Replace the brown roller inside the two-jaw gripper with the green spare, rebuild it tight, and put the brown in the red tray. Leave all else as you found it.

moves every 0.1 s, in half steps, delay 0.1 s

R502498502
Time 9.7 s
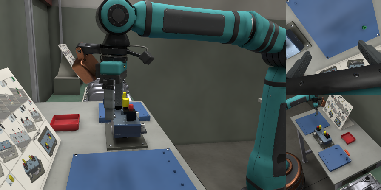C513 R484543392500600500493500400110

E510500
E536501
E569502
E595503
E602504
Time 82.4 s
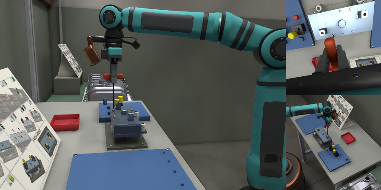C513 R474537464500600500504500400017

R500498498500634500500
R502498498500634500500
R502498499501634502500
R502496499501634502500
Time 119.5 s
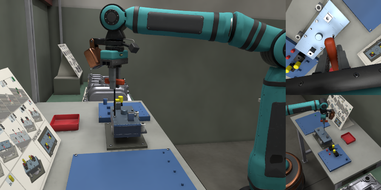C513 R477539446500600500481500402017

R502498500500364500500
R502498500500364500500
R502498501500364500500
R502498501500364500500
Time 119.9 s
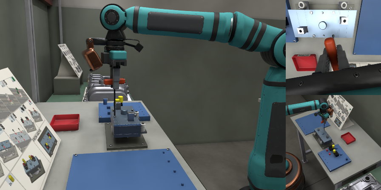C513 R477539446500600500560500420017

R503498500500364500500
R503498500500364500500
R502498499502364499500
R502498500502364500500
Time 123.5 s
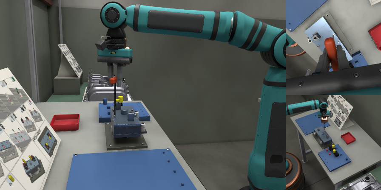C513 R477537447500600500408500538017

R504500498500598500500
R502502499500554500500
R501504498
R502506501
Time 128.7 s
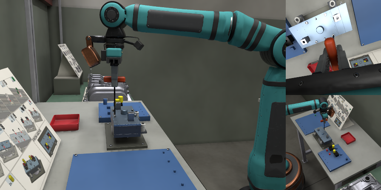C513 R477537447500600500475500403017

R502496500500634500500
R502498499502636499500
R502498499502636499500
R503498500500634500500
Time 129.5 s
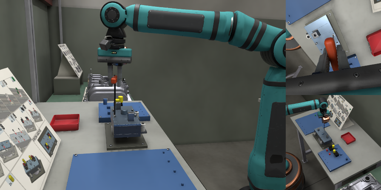C513 R477537447500600500403500523017

R504498499500626500500
R503500501500588500500
R503502500500544500500
R503504500
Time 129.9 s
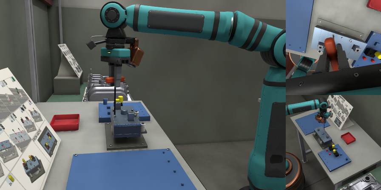C513 R477537446500600500439500579017

R503506500500502500500
hold
hold
hold
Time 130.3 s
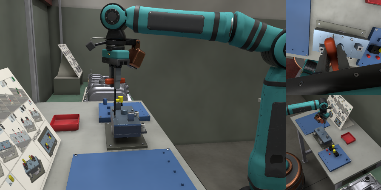C513 R477538446500600500441500580017

R502498501500454500500
R502498501500408500500
R502498501500374500500
R502498499501368502500
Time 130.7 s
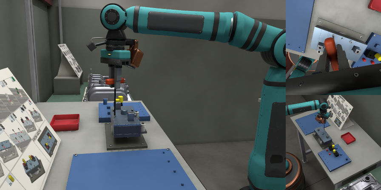C513 R477538447500600499412500548017

R502498499501366502500
R502498499501366502500
R502498500500366500500
R502498500500366500500
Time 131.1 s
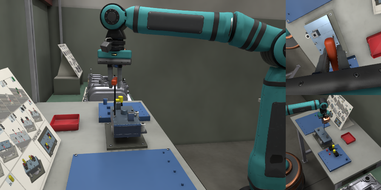C513 R477538447500600500402500478017

R502498501500366500500
R502498501500366500500
R503498500500366500500
R502498499500364500500
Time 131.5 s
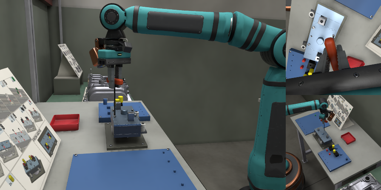C513 R477538446500600500459500409017

R502498499500364500500
R502498500500366500500
R502498500500366500500
R502498500500366500500
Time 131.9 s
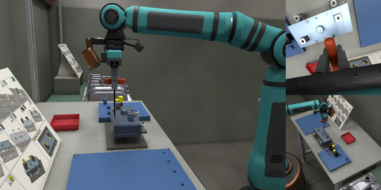C513 R477538446500600500539500408017

R502498501500366500500
R502498501500366500500
R503498500500366500500
R503498501500366500500
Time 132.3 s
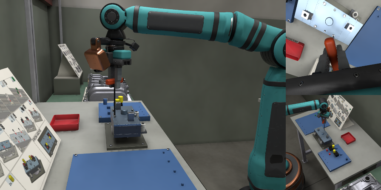C513 R477538446500600500590500457017

R502498499500366500500
R502498500502366500500
R502498500502366500500
R502498501502364501500
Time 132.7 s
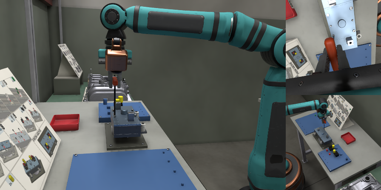C513 R477538446500600500593500537017

R502498501500364500500
R503498500501372498500
R502492499502412499500
R502488499503464501500
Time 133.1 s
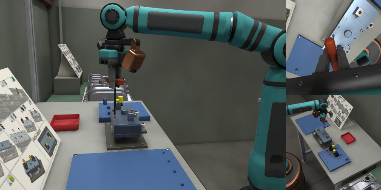C513 R477538446500600500532500595017

R502486499500536500500
R502490501501590502500
R502496499500622500500
R502498499500632500500
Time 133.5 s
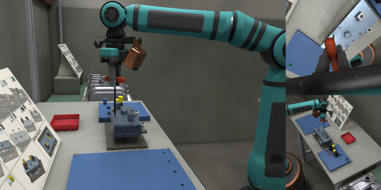C513 R477537446500600500566500576017

R502498499498634501500
R502498501499634502500
R502498501499634502500
R502498500500634500500
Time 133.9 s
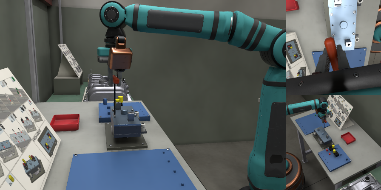C513 R477537446500600500599500514017

R502498500500634500500
R502498500500634500500
R503496501501634502500
R503496501501634502500
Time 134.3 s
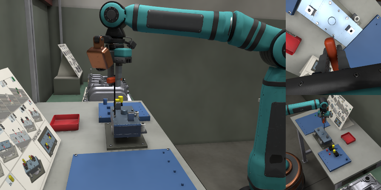C513 R477537446500600500570500429017

R503496500501634501500
R503498499500634500500
R503498499500634500500
R502498500500634500500
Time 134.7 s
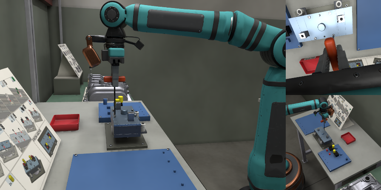C513 R477537446500600500506500400017

R502498500500634502500
R502498499501634502500
R502498499500634500500
R503498500500634500500
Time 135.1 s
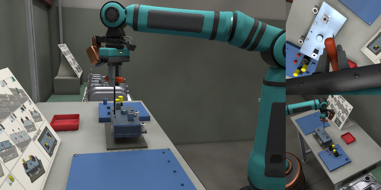C513 R477537447499600500431499428017

R503498500500634500500
R503496499500634500500
R502496499500634500500
R502498498500634500500
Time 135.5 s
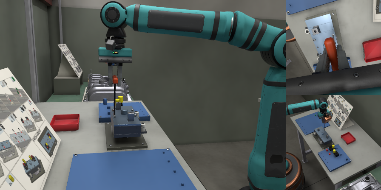C513 R477537447499600500401499513017

R502498500500634500500
R504498499500628500500
R503500501499590498500
R503504500
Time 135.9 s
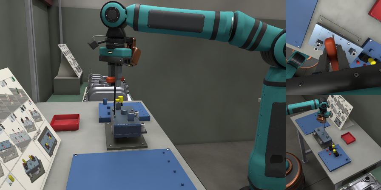C513 R477537446500600501432499574017

R502506501
R501506498500502500500
hold
R503500500
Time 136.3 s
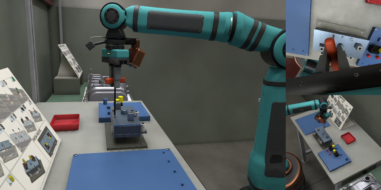C513 R477538446500600500441500581017

hold
hold
hold
R503498500500454500500
R503498500500408500500
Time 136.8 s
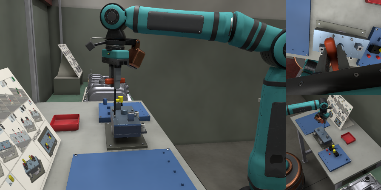C513 R477538446500600500437500578017

R502498501500374500500
R503498500500368500500
R503498501500366500500
R502498499501366502500
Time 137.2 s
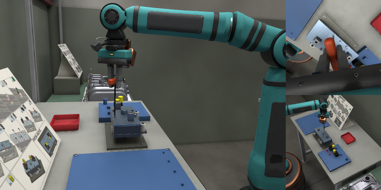C513 R477538447500600500402500520017

R502498500500366500500
R502498500500366500500
R502498501500366500500
R503498499500366500500
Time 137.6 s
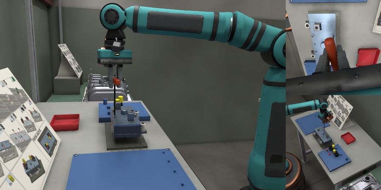C513 R477538447500600500426500433017

R503498500500366500500
R502498499500364500500
R502498499500364500500
R502498500500366500500
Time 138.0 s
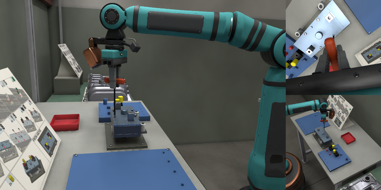C513 R477538446500600500489500401017

R502498500500366500500
R502498500500366500500
R502498501500366500500
R502498501500366500500
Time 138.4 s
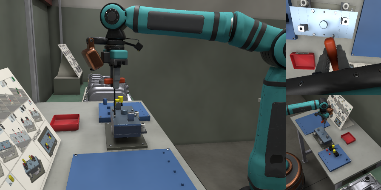C513 R477538446500600500573500431017

R503498500500366500500
R502498499502366499500
R502498499502366499500
R502498500502364498500
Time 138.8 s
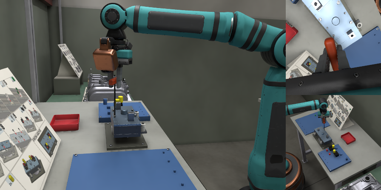C513 R477538446500600500600500507017

R502498500500364498500
R502498501500366500500
R502498501500366500500
R503498500500374500500
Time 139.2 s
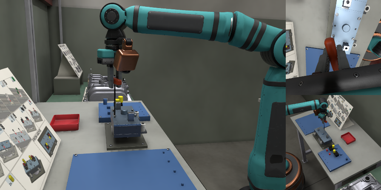C513 R477538446500600500570500571017

R503498500502412499500
R503498501502456499500
hold
hold
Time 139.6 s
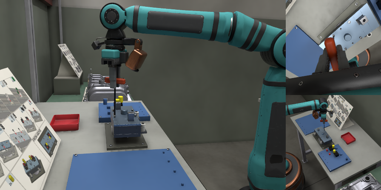C513 R477538446500600500528500596017

hold
R504484501501508502500
R505472503500520500500
R509466508500552500500
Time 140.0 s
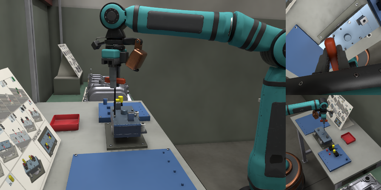C513 R477536446500600500532500595017

R510474511500584500500
R513484516500614500500
R516488518501628502500
R516492521500636500500
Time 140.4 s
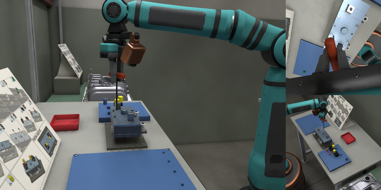C513 R479533449500600500586500551017

R516494519500636500500
R516496518500636500500
R517496518500636502500
R516496520500638502500
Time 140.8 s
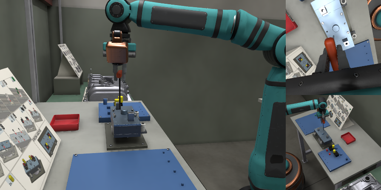C513 R482532453500600500595500470017

R516494519500638502500
R515496520500638500500
R516496518500636500500
R515496519500636500500
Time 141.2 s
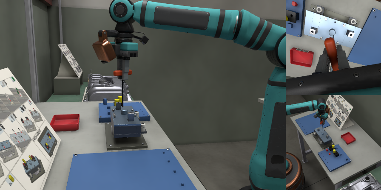C513 R484532456500600500550500413017

R515494518500638500500
R515494518500638500500
R516496520500638500500
R516496520502636500500
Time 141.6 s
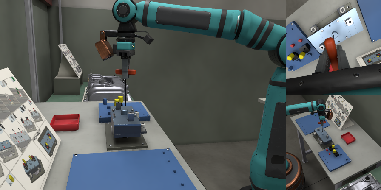C513 R487531460500600499458499409017

R517496520502638499500
R516494519500638500500
R516494518500638500500
R516494519500636500500
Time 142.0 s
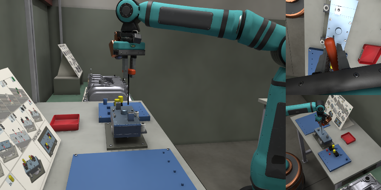C513 R489531463499600500408499461017

R516496520500636500500
R515496519500636500500
R514496518500634500500
R511496514500614498500
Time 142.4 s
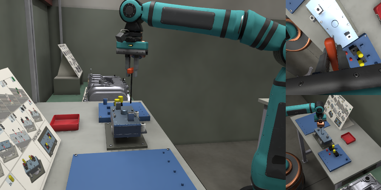C513 R491531466499600500409499542017

R510496511499586498500
R506496505500550500500
hold
R504496498500506500500
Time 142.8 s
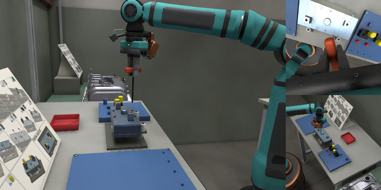C513 R492530468499600500433500574017

R503498500
hold
hold
hold
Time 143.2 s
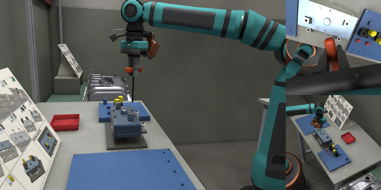C513 R492531468500600500433500575017

R501512499
R501526499
R503536497
R504534498
R504526498
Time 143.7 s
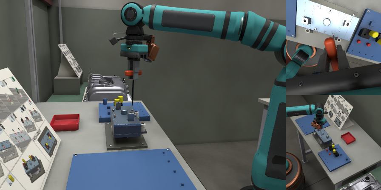C513 R492535468500600500433500574017

R503518500
R501510499
hold
hold
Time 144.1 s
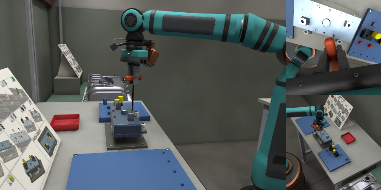C513 R492539468500600500433500574017

R503498500
hold
R503498500500492500500
R503498500500454500500
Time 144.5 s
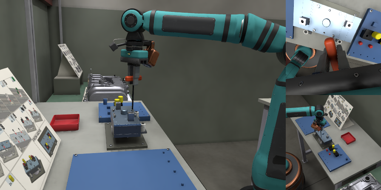C513 R492539468500600500433500574017

R501498499500412500500
R501498499500380500500
R502498499502370499500
R502498499500370500500
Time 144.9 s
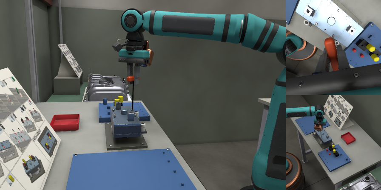C513 R492539468500600500405500531017

R502498500500370500500
R502498500500370500500
R502498500500368500500
R502498501500368500500
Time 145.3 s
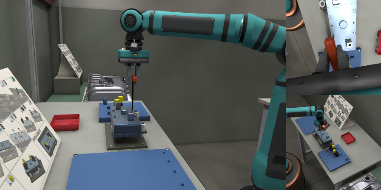C513 R492539468500600500417500444017

R503498499500368500500
R503498500500370500500
R502498499500370500500
R502498499500370500500
